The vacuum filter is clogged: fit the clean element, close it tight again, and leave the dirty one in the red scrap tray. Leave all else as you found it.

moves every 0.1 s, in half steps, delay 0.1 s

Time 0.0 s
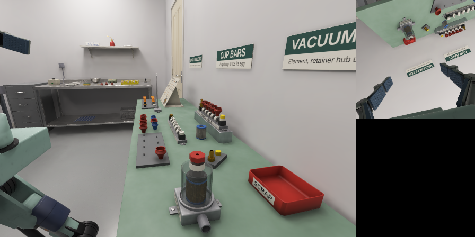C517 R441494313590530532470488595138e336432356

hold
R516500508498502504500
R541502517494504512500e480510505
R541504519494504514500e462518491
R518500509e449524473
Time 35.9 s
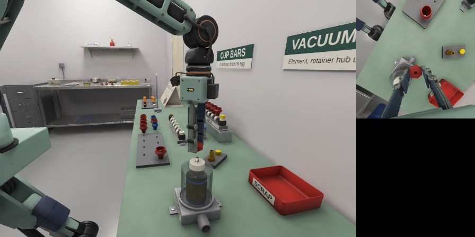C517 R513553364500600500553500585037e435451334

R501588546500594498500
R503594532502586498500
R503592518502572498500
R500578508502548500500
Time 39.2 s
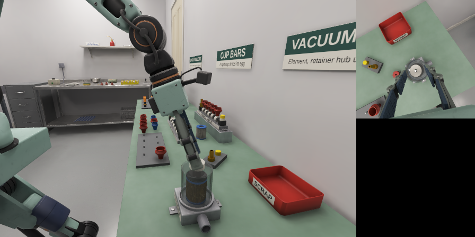C517 R510552344535594499497500400058e414434347

R500510502500500500500
hold
hold
hold
R500498500500500500467
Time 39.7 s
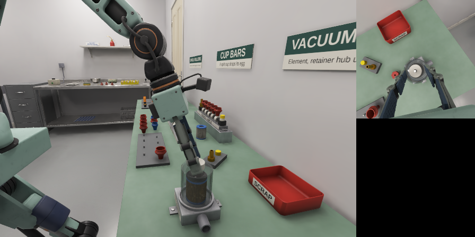C517 R510554344535594499497500400058e416435348

hold
R500500500
hold
hold
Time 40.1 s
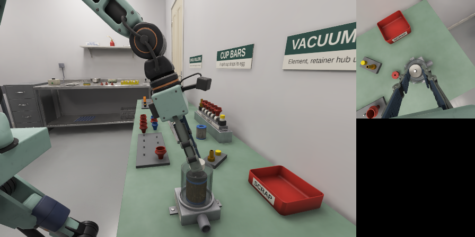C517 R510554344535594499496500400036e416435348

hold
hold
hold
R500488500
R500466500
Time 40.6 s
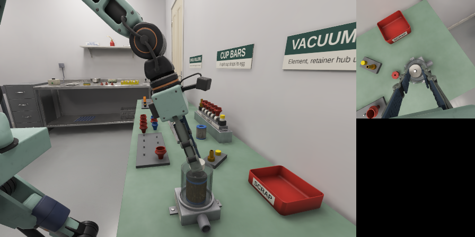C517 R510554344535594499496500400036e416435347

R500440500
R500424500
R500412500
R500400500
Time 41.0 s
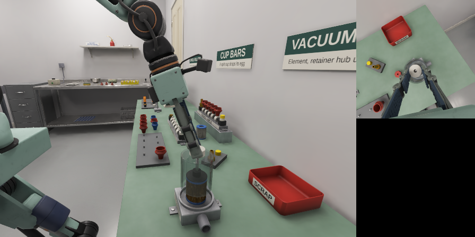C517 R510542344535594499497500400036e410432348

R500406500
R502426498
R520450491
R545468477500502500500
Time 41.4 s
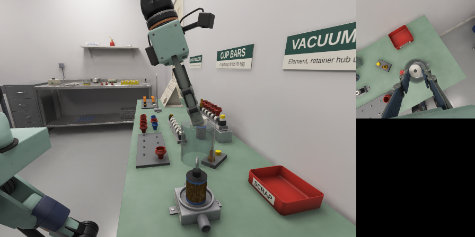C517 R510523344535594499497500400036e403429348

R569494464500504500500
R583518458500504500500
R583542460500504498500
R575564462500504498500
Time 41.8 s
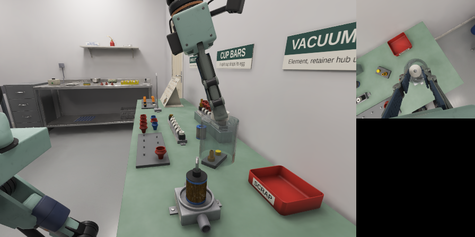C517 R523521337534594498495500400036e415434346

R561580470498506498500
R545592479498506498500
R532600487500504496500
R520602489500504496500
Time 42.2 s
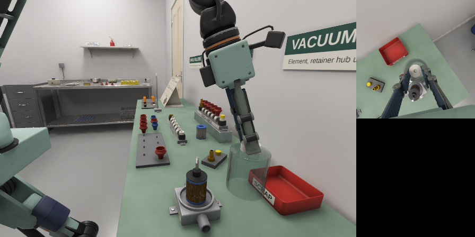C517 R537538330533594497491500400036e430445343

R510594496
R502578500500502500500
R498554502
R498532500
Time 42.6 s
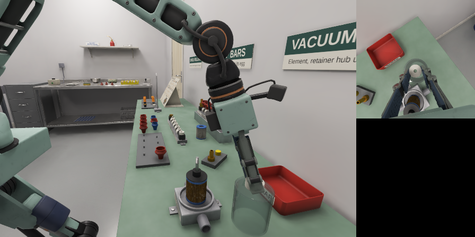C517 R540558329535594496488500401036e438452342

R500516500
R500506500
hold
hold
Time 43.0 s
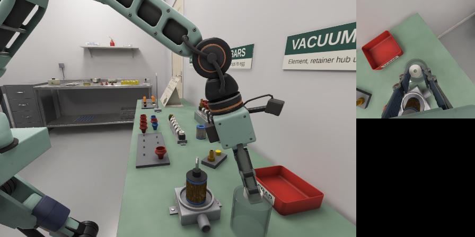C517 R540562329535594496488500401036e440454342

R498504500500500500521
hold
R500502500
hold
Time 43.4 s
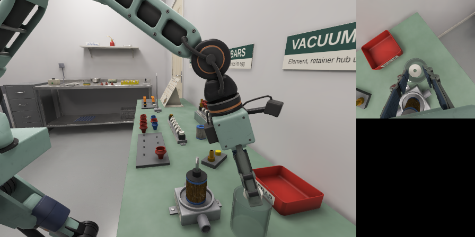C517 R540563329535594496488500401053e439454342

hold
hold
R500488500
R500468500
R486456508500498500493
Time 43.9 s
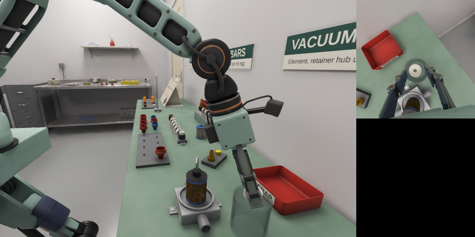C517 R540562329535594496488500401057e439453342

R461458521
R435468534500496500500
R415478543500492500500
R407490547500490502500
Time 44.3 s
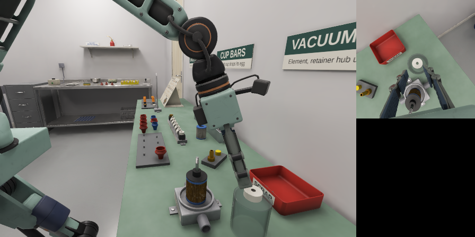C517 R532553333535594497490500400050e431445344

R409498547500492502500
R427512536500496502500
R453524523500498502500
R478532511500498502500
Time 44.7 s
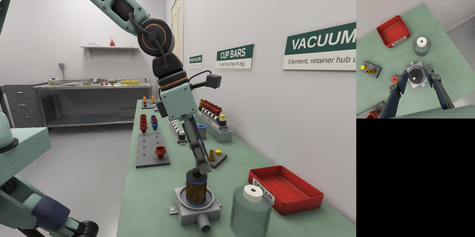C517 R513553343535593498496500400050e418436348

R492532504
R500524500
R500512500
hold
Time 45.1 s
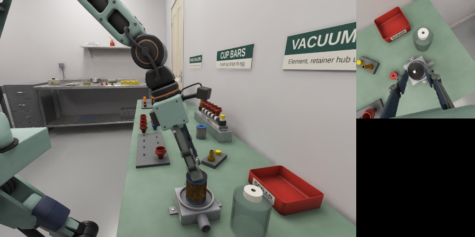C517 R510559344535594498497500400050e419437348

hold
R500500500500500500460
hold
hold
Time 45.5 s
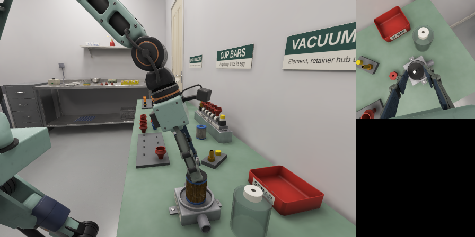C517 R510559344535594499497500400048e419437348

hold
hold
hold
hold
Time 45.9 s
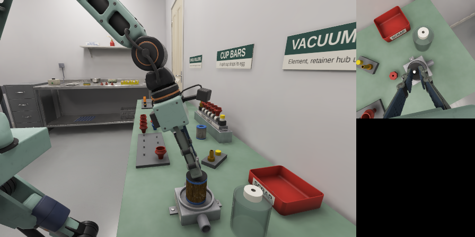C517 R510559344535594499497500400021e419437348

hold
R500484500
R500456500
R500434500
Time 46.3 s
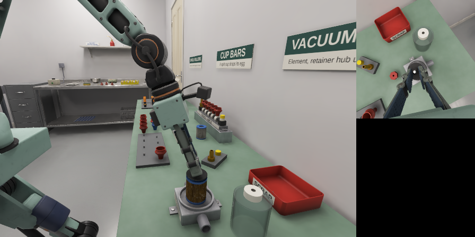C517 R510557344535594499497500400020e418436348

R500428500
R510440508
R527462521500498502500
R547492537500496502500
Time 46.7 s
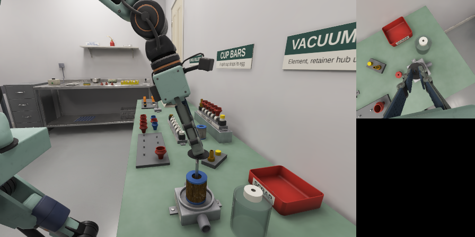C517 R512543345535594499497500400020e412433348

R564520550500496500500
R568542556500494498500
R564564550500492498500
R551580541500492498500
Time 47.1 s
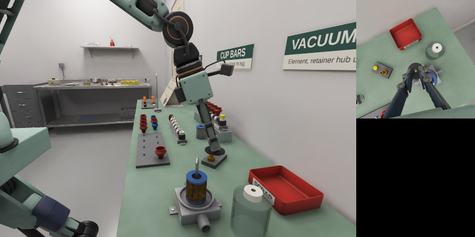C517 R525549356534594500501499400020e423439352

R537592529500492498500
R525598521502492498500
R516604514502494498500
R508592506500496498500
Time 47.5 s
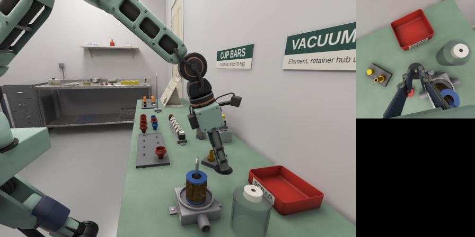C517 R533569362533594502506500400020e436450354

R502572500500496498500
R500550498
R500532498
R500518500
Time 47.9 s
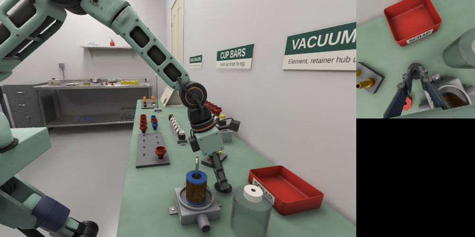C517 R533583362534594503509500400020e444459354

hold
hold
R498502500500500500521
hold
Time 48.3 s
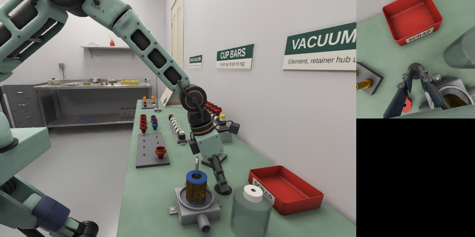C517 R533584362535594503509500400020e444460354

hold
R500500500
R500496500
R500476500
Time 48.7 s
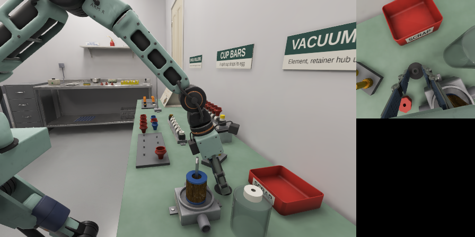C517 R533585362535594503509500400041e444460354

R498452498500502500539
R488428490500504500500
R475416481500506498500
R461418467500508498500
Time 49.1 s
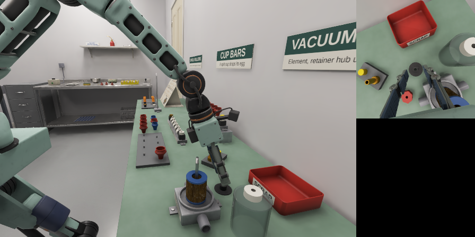C517 R532573361535594502507500400055e440454354

R447432458500510498500
R436448450500510498500
R430464448500508498500
R437484452500506498500
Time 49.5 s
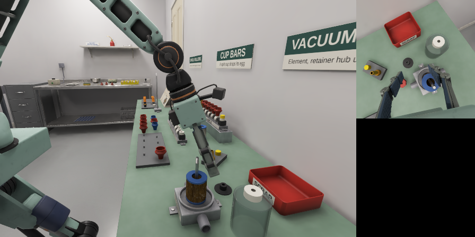C517 R519559351538593500500500400080e426441351

R451500459500506500500
R471520477
R490536490
R498538498
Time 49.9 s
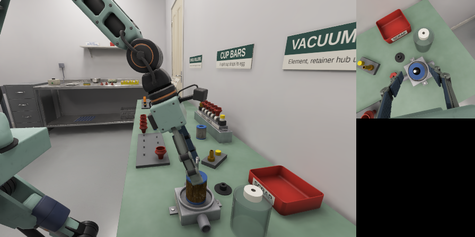C517 R510561344538592499497500400080e418436348

R500528500
R500514500
hold
hold
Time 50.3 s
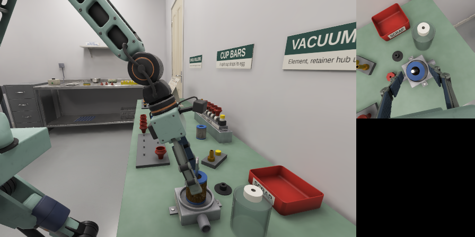C517 R510566344538593499497500400080e422438348

hold
R500500500500500498460
hold
R500500500500500500500
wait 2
